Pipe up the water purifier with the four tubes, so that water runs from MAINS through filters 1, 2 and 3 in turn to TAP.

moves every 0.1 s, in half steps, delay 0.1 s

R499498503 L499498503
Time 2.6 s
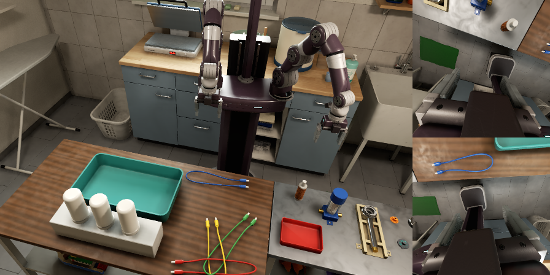C541 R510712529500600500401500513094e512607580 L644723497500600500401500513094e624616541

R485504497
R462512487497502499500
R435524475496504500500
R408534465494506501500
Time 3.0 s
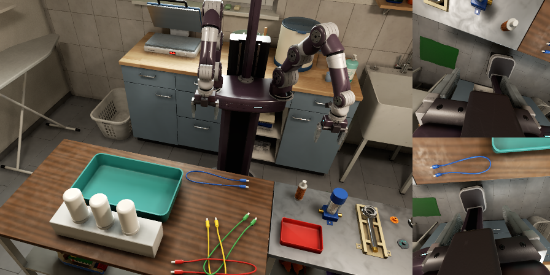C541 R502715526501600498401501514094e510608575 L645723497500600500401500513094e624616541

R393540458492506502500
R387540457492506502500
R384540456491506505500
R385540458491506505500
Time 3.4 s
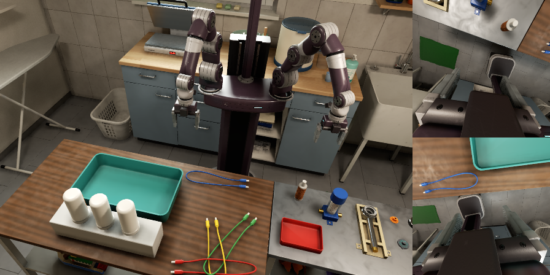C541 R478724516500600493402501519094e498614561 L644723496500600500401500513094e624616541

R385540458491506505500
R386542459491506505500
R391546459493506504500
R396550461493506504500
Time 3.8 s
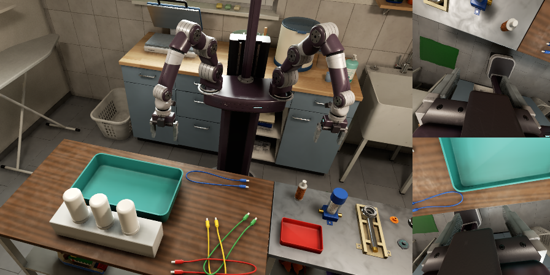C541 R456732508499599489403501523094e486622554 L644723497500600500401500513094e624616541

R403558464493504504500
R413562469
R424568472498502504500
R430572476
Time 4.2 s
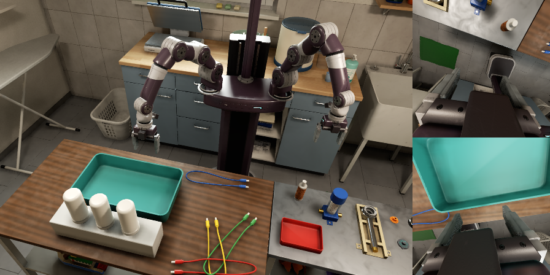C541 R433748500497599486403501525094e468641544 L644723497500600500401500513094e624616541

R444564479
R457552486
R474530492497500502500
R491510496
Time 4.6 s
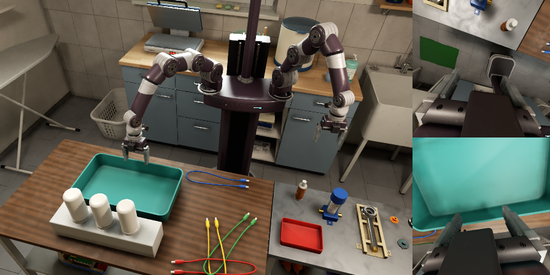C541 R424759496497599486403501525094e462652541 L644723497500600500401500513094e624616541

R500500500
hold
hold
hold
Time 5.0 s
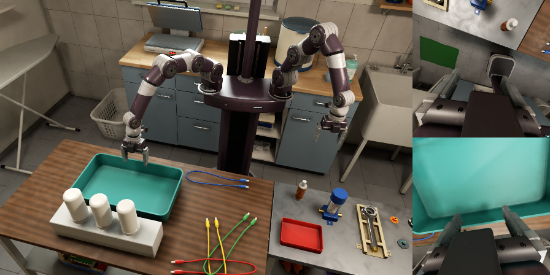C541 R423760496496599485403500525094e461654541 L644723497500600500401500513094e624616541

hold
R501496502
hold
R501496502
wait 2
R501520502
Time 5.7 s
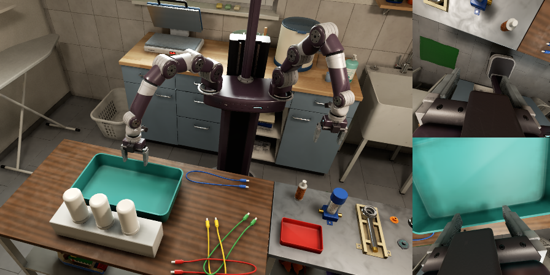C541 R423759496496599485403500525094e461654541 L644723497500600500401500513094e624616541

R502546503
R501562502
R501564502
R505552513
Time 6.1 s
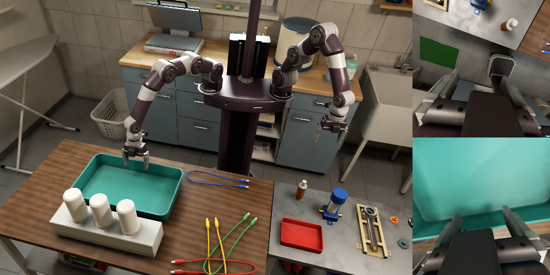C541 R423770496496599485403500526094e458664538 L644723497500600500401500513094e624616541

R509534527
R511516542
R512502553
R514498561
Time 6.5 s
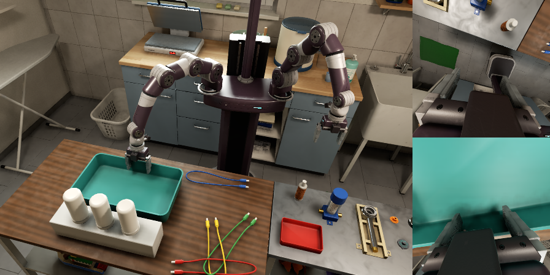C541 R425777501496599485403500525094e457665540 L644723497500600500401500513094e624616541

R514498564
R514498564
R512500565
R514498564
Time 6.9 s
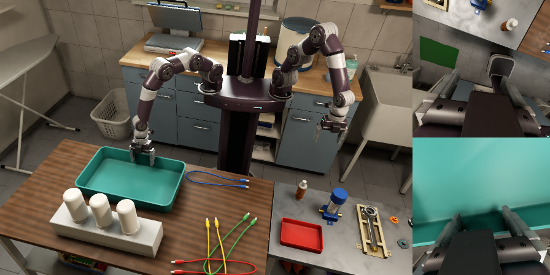C541 R428777516496599484403500526094e456659548 L644723497500600500401500513094e624616541

R514498564
R512498557
R509498548
R505494520
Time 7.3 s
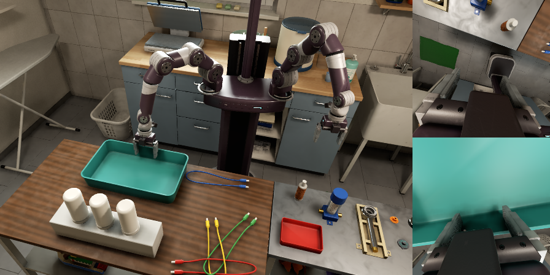C541 R430777529496599485403500526094e456656555 L644723497500600500401500513094e624616541

R501490497
hold
R499496498
hold
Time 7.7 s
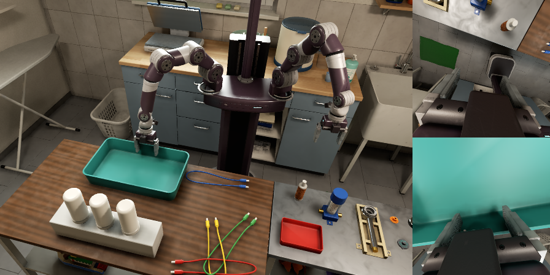C541 R430775529496599485403500525094e456655554 L644723496500600500401500513094e624616541

hold
R503474505 L484510496500498500500
R508450507500500500497 L465522488498492501489
R530436499500492500500 L453530483493474500500
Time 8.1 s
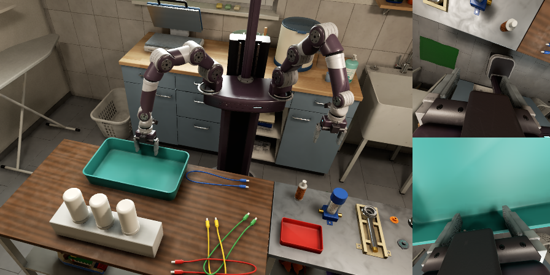C541 R430773529496599485403500526094e457653555 L643724496500600500401500513094e623616540

R558434489498482501493 L447534480486452499489
R591454477497470499500 L444536479484442500500
R616476465495462499493 L443536477485440497488
R628488458495460499500 L443538477484440496500
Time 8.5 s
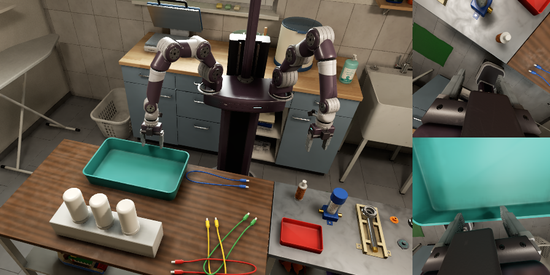C541 R442761527497599483401499513084e467641555 L631731492502600493402501481072e618618536

R630490457495458499493 L443538477484438496489
R625488460495458499500 L444536479485440495500
R623488461495460496493 L445534481488442491490
R626490462495458496500 L446534483488442491500
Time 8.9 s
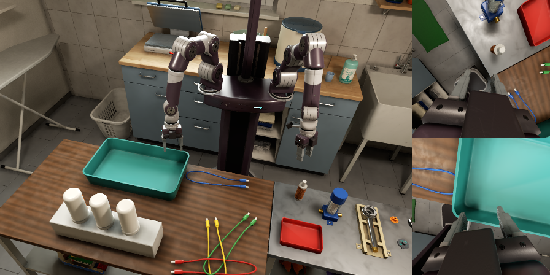C541 R470759517502598480402499482070e484638552 L618740486512598485421501439049e609623529

R628492458495458496493e568498482 L448534482490442490495e470524487
R628494458495458496500 L460526486492454491500
R631494459495458496493 L472518491493468492500
R632494461494458494500 L485508497496484498500
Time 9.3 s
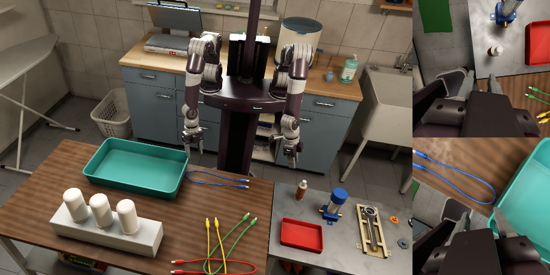C541 R501757507511597480413499450049e503638546 L607748482527595487453501412034e596633524

R632496461494456494493
R632496461496456493500e563514468
R628496461496458493494e561512462 Le502504503
R623498461497460495500e561516465
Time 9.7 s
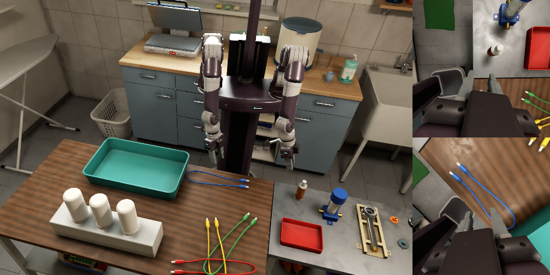C541 R529757497520596482434500425036e517640539 L606748482528595487457500410034e596634524

R614498466497464495500
R587500475497472495500
R556504486497482495500
R528502493498490497500 L499498503
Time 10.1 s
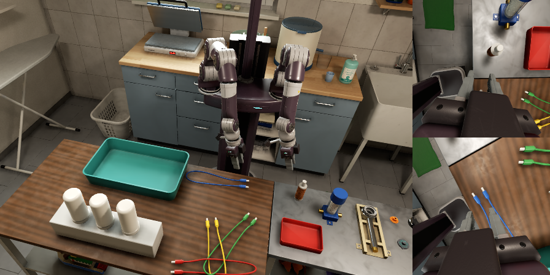C541 R550757490526596486453500412036e526644534 L606749482528595487457500410034e596634525

R510498497499496498497
R501498502499500498497
hold
hold
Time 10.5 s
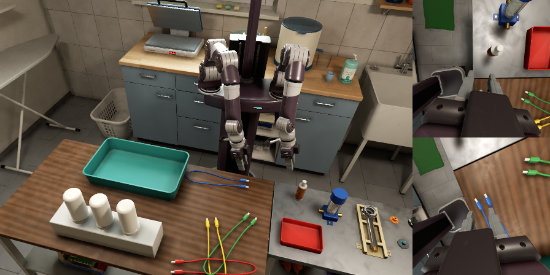C541 R553758490528595486456500410033e527644534 L606749482528595487457500410034e596634525

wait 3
L499498503
hold
hold
L499498503 B501497503
B503487514
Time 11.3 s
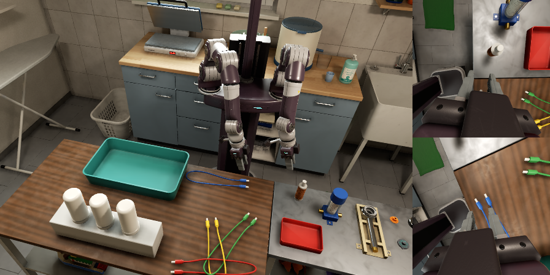C541 R553758490528595486456500410033e526645534 L606749482528595487457500410034e596634525

B506473530
B509461545
B512451555
B514446560
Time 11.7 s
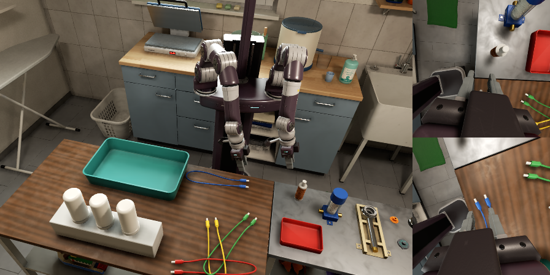C541 R551758488529595489465500406033e518645528 L605749486529595490467500406034e588634527

B514446561
B513452555
B510460545
R506498503 B507472532
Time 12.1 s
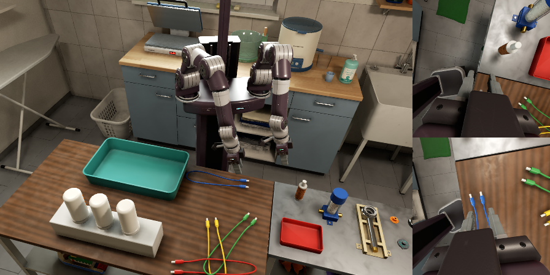C541 R547758484531595494481500402033e511645520 L600749491531595495482500402034e580634529

B503486516
hold
L506498506
hold
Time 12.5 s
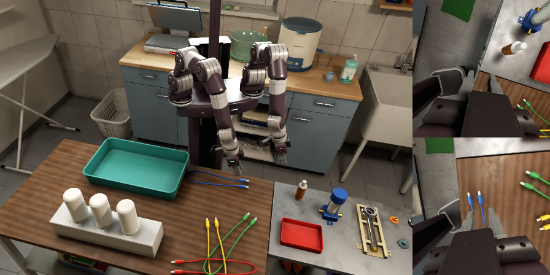C541 R546758483531595496487500401033e508644517 L599749493531595496488500401034e576634530

hold
hold
hold
hold
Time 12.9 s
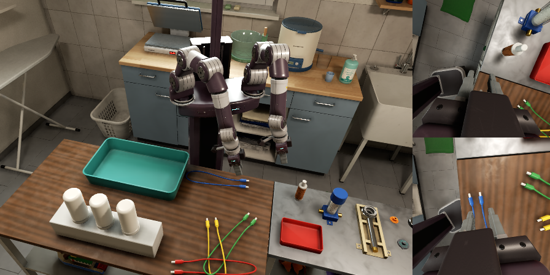C541 R547758483531595496487500401033e508645517 L599749493531595496488500401034e576634530

hold
hold
R504520502
R507544500
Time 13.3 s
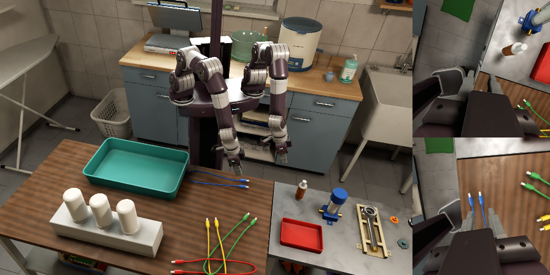C541 R547758483531595496487500401033e508645517 L599749493531595496488500401034e576634530

R512562500
R514572501
R517574502
R517570502
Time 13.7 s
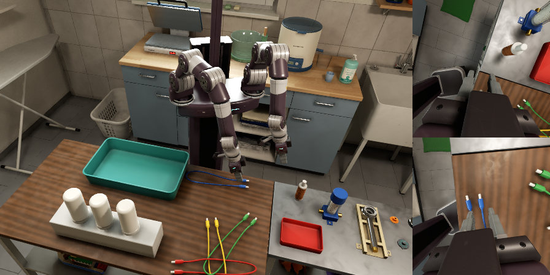C541 R549771483530595496487500401033e511656514 L599749493531595496488500401034e576634530

R514560501
R513548499
R509530499
R504514500499502498467
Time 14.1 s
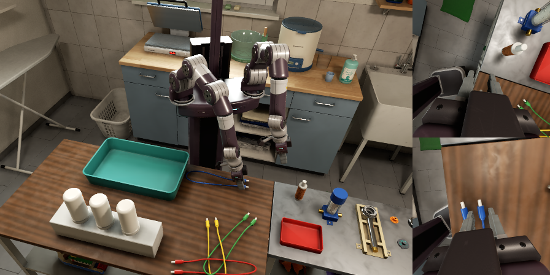C541 R553786482530595496487500401033e515670511 L599749493531595496488500401034e576634530

R501506502
R502506503500500500500
hold
R500502504
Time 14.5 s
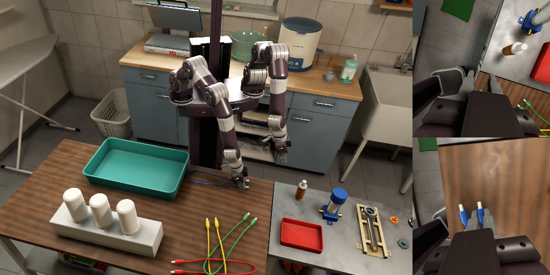C541 R554786482531595496486500401014e515670511 L599748493531595496488500401034e576634530

R499484503
R499464498
R495452475
R492456449
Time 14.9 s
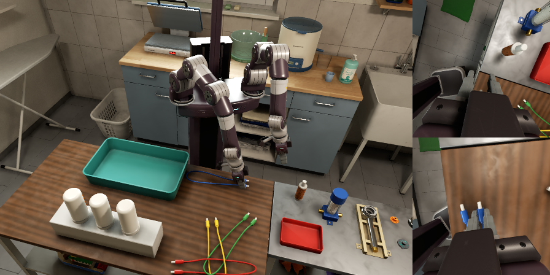C541 R554782482531595496486500401014e515667512 L599749493530595497488500401034e576634530

R487474426
R488488412 L495500499
R485494407 L477506497
R478494411497506499500 L455514494
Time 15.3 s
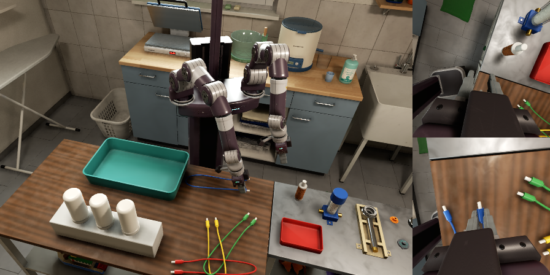C541 R552776464531595497486501401014e511668502 L598749493531595496488500401034e575634529

R465494419497516499500 L422522489
R450492430497526499500 L395528487
R440490436498534501500 L382530483
R436490442498536501500 L378532480498502501500
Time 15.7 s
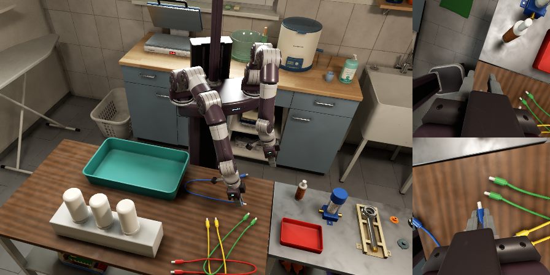C541 R544775448530595493475500403014e506671497 L583754490531595497488500401034e566638527

R436492445498538501500 L383532482
R435494447500538500500 L394534485
R447492457500530500500 L433538488
R464494470498522501500 L474538494
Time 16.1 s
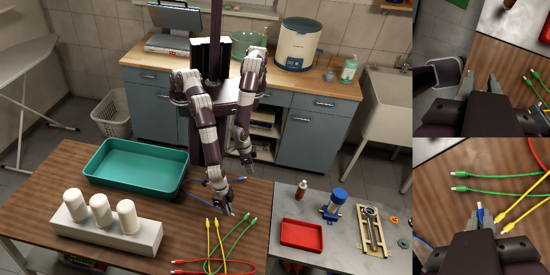C541 R528774434527595484446501416014e497672492 L556762486532595496488500401034e548649522

R482496485 L496524500
hold
hold
L501498502
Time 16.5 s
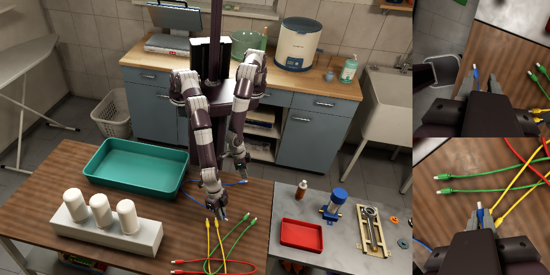C541 R525774431525595481441500419014e496673492 L555766485531595496488500401034e547651521

hold
hold
hold
L501498502
